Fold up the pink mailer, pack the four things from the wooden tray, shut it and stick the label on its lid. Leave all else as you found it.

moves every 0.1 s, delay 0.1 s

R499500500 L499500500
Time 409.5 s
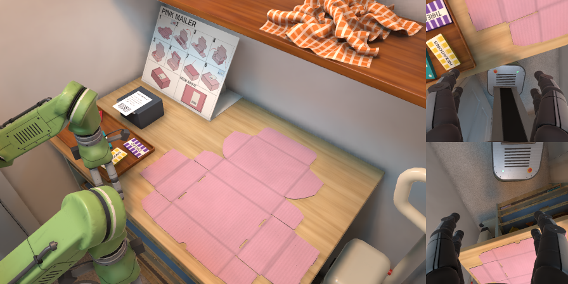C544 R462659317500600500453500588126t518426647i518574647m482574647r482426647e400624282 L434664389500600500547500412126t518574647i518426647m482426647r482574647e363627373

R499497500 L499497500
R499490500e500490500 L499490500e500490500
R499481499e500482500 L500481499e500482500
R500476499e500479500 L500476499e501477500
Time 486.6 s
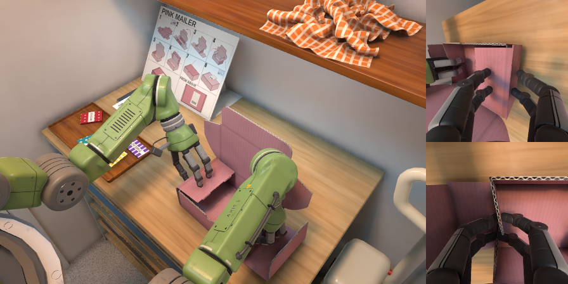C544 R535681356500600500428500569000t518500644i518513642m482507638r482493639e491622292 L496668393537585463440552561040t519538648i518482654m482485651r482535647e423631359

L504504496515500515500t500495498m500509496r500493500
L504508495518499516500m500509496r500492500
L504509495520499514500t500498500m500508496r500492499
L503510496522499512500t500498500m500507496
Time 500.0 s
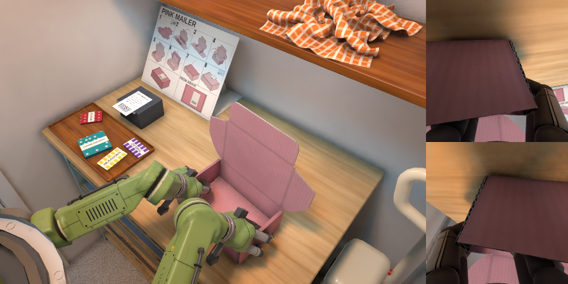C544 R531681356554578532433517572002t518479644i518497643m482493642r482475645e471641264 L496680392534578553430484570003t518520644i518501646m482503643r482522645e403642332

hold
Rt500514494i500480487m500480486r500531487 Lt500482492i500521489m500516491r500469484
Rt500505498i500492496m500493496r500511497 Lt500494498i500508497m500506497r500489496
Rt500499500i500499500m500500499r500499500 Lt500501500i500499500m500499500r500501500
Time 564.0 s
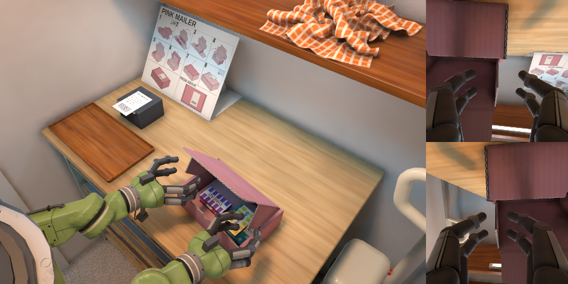C544 R520658344571528564434498575035t518474646i518525646m482525647r482475646e468632227 L484657384571528565432502573074t518545646i518455647m482455646r482545647e365633320

R494488488493497496500 L487493502501503508500
R503492493490496494500 L493498514501504511500
R506493495489495493500 L496499518501504512500
R506492494489495493500 L496499518501504512500
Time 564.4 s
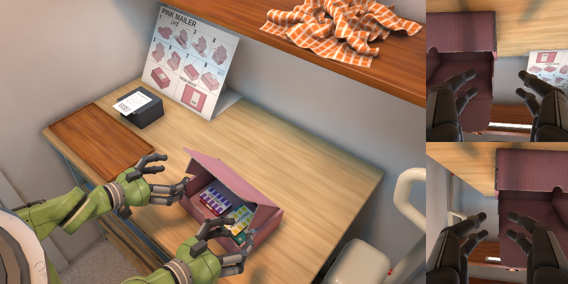C544 R518653339570530564430511571035t518474646i518525646m482525647r482475646e466629222 L478655385570536562436493576074t518545646i518455647m482455646r482545647e366631315

R506492494489496493500 L495498517501505513500
R506490494488495492500 L495499518502506514500
R506489494485494491500 L497499522502507517500
R507487494484494490500 L500499525502508519500
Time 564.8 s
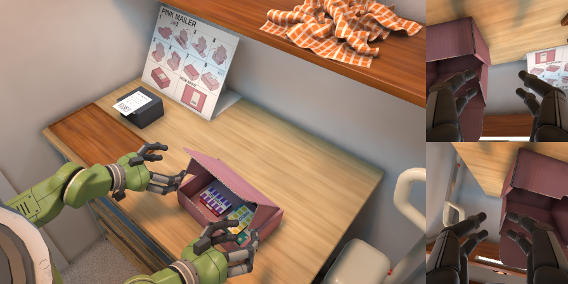C544 R521649337569534564428531562035t518474646i518525646m482525647r482475646e462628221 L476655393566548558445479581074t518545646i518455647m482455646r482545647e375633313

R508487495483493489500 L501499526502508519500
R508488496483493489500 L504500524501510519500
R506489498484492490500 L509500520501513518500
R504489500484491490500 L513500517501515517500
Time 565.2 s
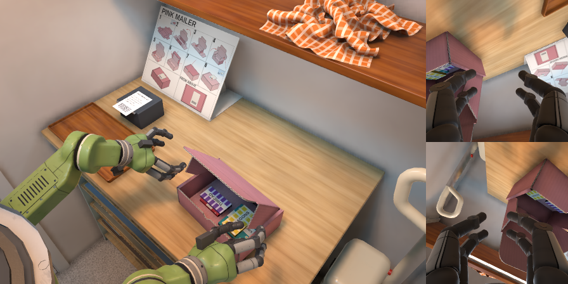C544 R524644335568539562429556543035t518474646i518525646m482525647r482475646e457627223 L478655403558564550465465587074t518545646i518455647m482455646r482545647e390636322

R504489500484490490500 L514500516500516517500
R505486502480488488500 L521501520500519520500
R507482504474485484500 L533503526501526526500
R507480508469482481500 L541503529501531531500
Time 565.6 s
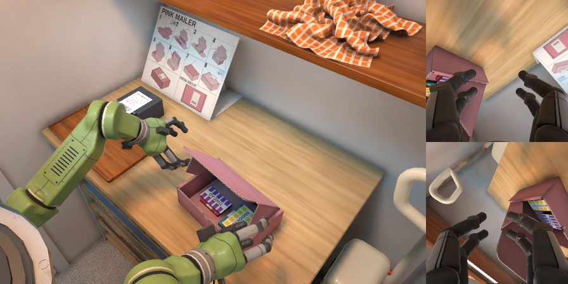C544 R526638335565545562436575513035t518474646i518525646m482525647r482475646e456628229 L486656411550579536500459591074t518545646i518455647m482455646r482545647e409633341

R504481511467481480500 L543502528500532532500
R496484517474485484500 L544501520499529528500
R484488525485492491500 L547501508498523520500
R475491530494497497500 L547502495496518513500
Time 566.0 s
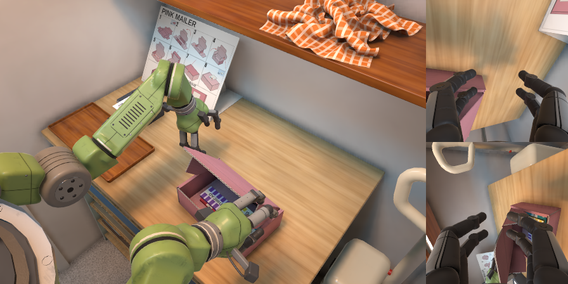C544 R526632342563553557459585467035t518474646i518525646m482525647r482475646e464629241 L504658422523596518555472579074t518545646i518455647m482455646r482545647e436617363

R471495530499499499500 L546502484495514508500
R477498523 L545503476495510505500
R488499511 L542505470497506502500
L538506467498503500500
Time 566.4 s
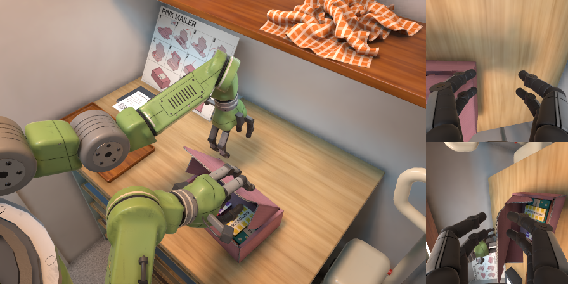C544 R516630353564553556461585464035t518474646i518525646m482525647r482475646e470631249 L524660415513599507572486568074t518545646i518455647m482455646r482545647e454604366

L532506465
L522504472500500499500
L509503486
hold
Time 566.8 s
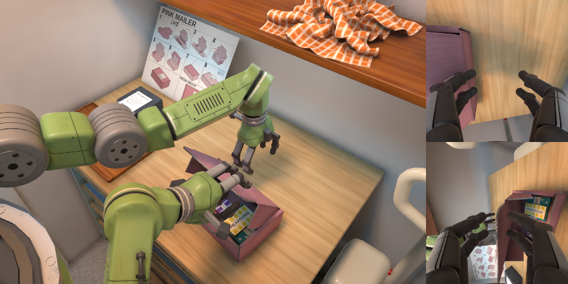C544 R516630353563553556461585464035t518474646i518525646m482525647r482475646e470631249 L536662402513599506573487567074t518545646i518455647m482455646r482545647e460601363

L499501500
hold
hold
R493499510t500505500i500495500m500495500r500505500 L504503493
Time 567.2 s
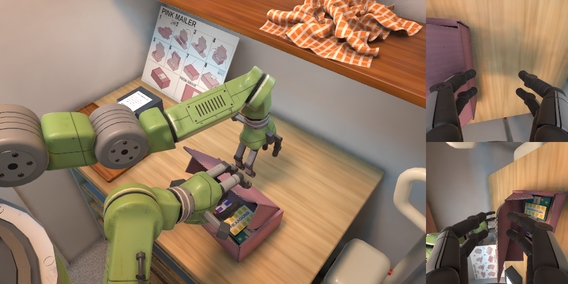C544 R516630353563553556461585464035t518474646i518525646m482525647r482475646e470631249 L537662403514599505573486567074t518545646i518455647m482455646r482545647e460601363

R486499520 L510506488
R485500521m500495500 L513508487
R488500515t500504500i500495500m500495500r500505500 L513508487500501500500
R492499508t500504500m500495500r500505500 L513508486
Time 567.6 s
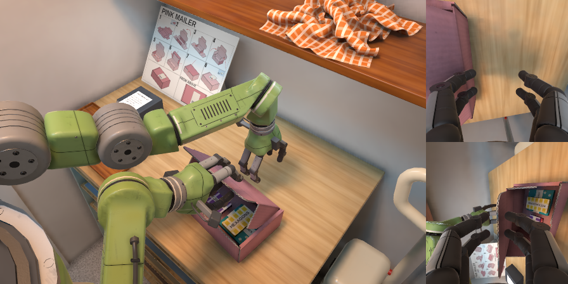C544 R511630360563553556461585464025t518479646i518521646m482520647r482479646e471632257 L541665398513599505573487567074t518545646i518455647m482455646r482545647e464598361

Rt500504500i500495500m500495500 L511506487
Rt500504500i500495500m500494500r500505500 L506504490
Rt500504500i500495500m500494500r500505500 L500502494
Rt500504500i500495500m500494499r500505500 L496501497
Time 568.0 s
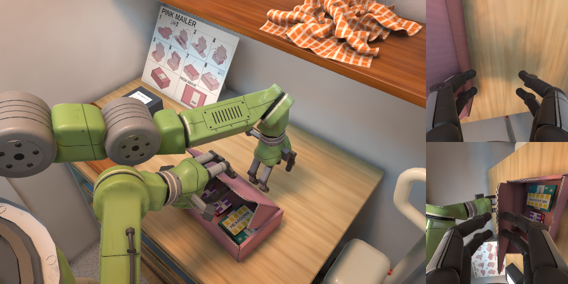C544 R510630361563553556461585464014t518485646i518515646m482514647r482485646e471632257 L546668393513599505573487567074t518545646i518455647m482455646r482545647e467595360

Rt500504500i500495500m500494499r500505500 L495500498
Rt500504500i500495500m500494500r500505500 L496499499
R498501499501500499500t500504500i500495500r500505500 L496499498i500499500
R493508494505501494500t500504500i500495500m500501500r500505500
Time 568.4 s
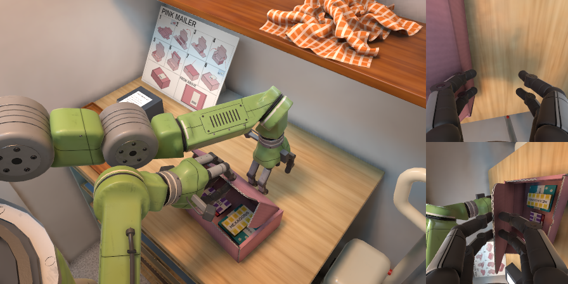C544 R510630361563553557461585465004t518490646i518509647m482508647r482490647e471632257 L545668393514599505573486567073t518545646i518456647m482455646r482545647e465598359

R487516488510501489500t500501500i500497500m500498499r500502499 Li500498500
R484523485514500483500t500510495i500486493m500483492r500516492 Li500497500
R484526486517500480500t500520488i500472482m500469481r500530481
R487524490519499479500t500528482i500464473m500462473r500539472 L499499499
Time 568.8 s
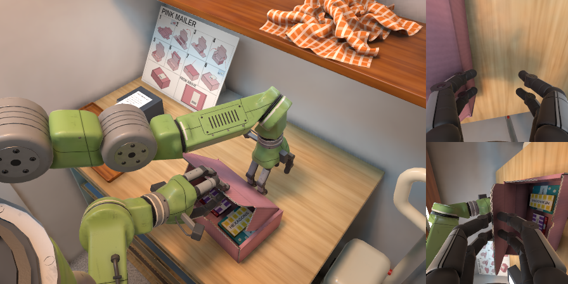C544 R505637357572531562477595479000t518491646i518506646m482506646r482491647e476633242 L544668392513599505573487567073t518545646i518456647m482455646r482545647e465598359

R491520494519499479500t500527483i500466475 Li500497499
R494517497517499480500
R496515499515499483500i500467476
R498514501510499489500 Li500497500
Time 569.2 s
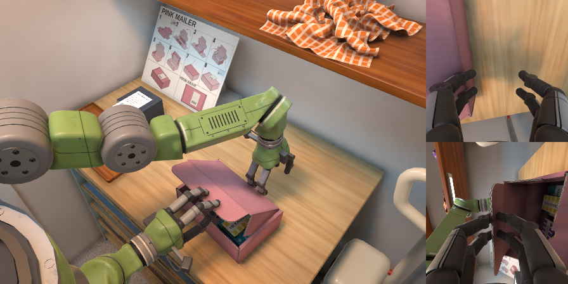C544 R503644354575493566505600504000t518492646i518505645m482505645r482492646e478636241 L544668392514599505573486567074t518545646i518455646m482455646r482545647e465598359

R500513503505499495500
R503512505502500498500i500467477m500465475
R507512507 Li500495500
R509512508 Li500492500m500496500
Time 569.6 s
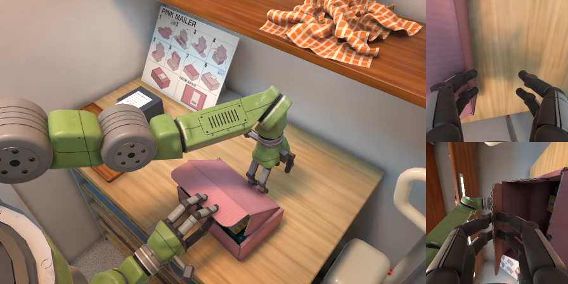C544 R503648355574483565513598512000t518492645i518505645m482505645r482492646e476637244 L544667393514599506573486566069t518545646i518459646m482458646r482545647e465598359

R510511509 Li500489500
R507508506 Li500488500m500492500
R504504503t500524486i500465475m500463474r500536475 Li500487500
Li500486500m500492500
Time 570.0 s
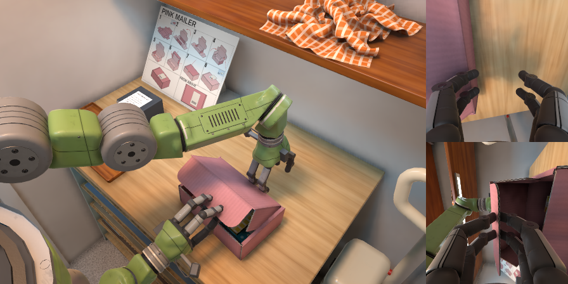C544 R506651358574482565513598512000t518494644i518506646m482506646r482494645e475638245 L545667393514599506573486566069t518545646i518460646m482458646r482545647e465597359

Rt500523486i500464473m500462472 Li500486500m500491500
R502502502498500501500t500518490i500471481m500470480r500528483 Li500485500m500491500
R505505505495500506500t500506497i500489495m500489495r500511496 Li500485499m500491500
R507509508490500511500t500499500i500501500m500501500r500500501 Li500484499m500490500
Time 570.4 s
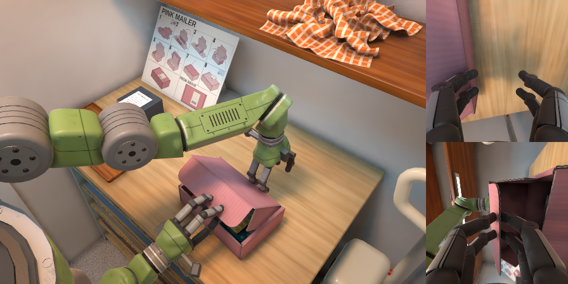C544 R506652358574484566512599511000t518494644i518507646m482506647r482493645e475637245 L545667393514599506573486566071t518545646i518458647m482457647r482545647e465597359

R506513507486501514500r500499500 L496503497i500484499
R503515504484501517500t500497500i500499498m500499498r500499500 L496501498i500484499m500490500
R501517501482501519500t500497500i500498498m500498498r500501500 L496498499i500484499
R500518500481500520500t500496500i500501497m500501497r500501500 L496496499
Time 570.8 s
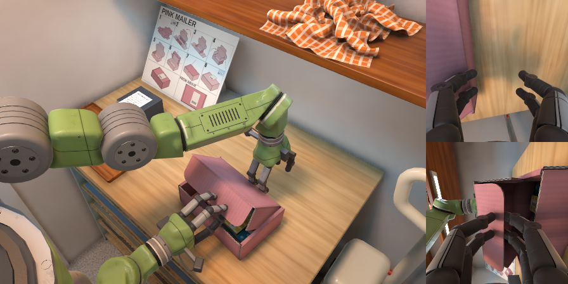C544 R507656360574511566492599493011t518488645i518516649m482515649r482485645e474636244 L545666393514599506573486566073t518545646i518456647m482455647r482545647e465597359

R500517500482500519500t500489501i500505496m500506496r500495501 L492494495i500485498m500492499
R498512499485500517500t500486502i500512499m500513499r500489501 L487493490m500495499
R495512497488500514500t500491501m500511500r500487501 L482493485m500497499
R493511496491500510500t500495501i500506501m500507501r500490500 L481493484i500491499m500499499
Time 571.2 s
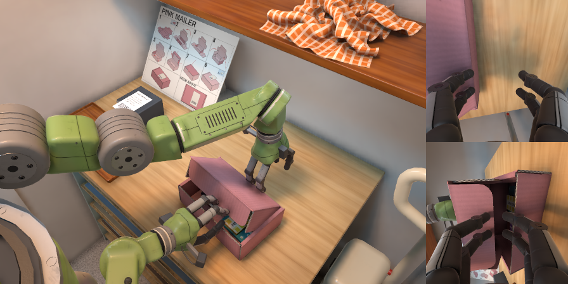C544 R507663359567543560468590472026t518477646i518520645m482519645r482479646e473635245 L542663391514599506573486566078t518545646i518451646m482450647r482545647e461603356

R495510497494500506500t500497501i500508502m500508502r500493500 L486498488m500498500
Rt500497501i500511503m500511503 L493502494m500498500
R501507500i500514504m500514504 Li500489500m500498500
Ri500515504m500516504
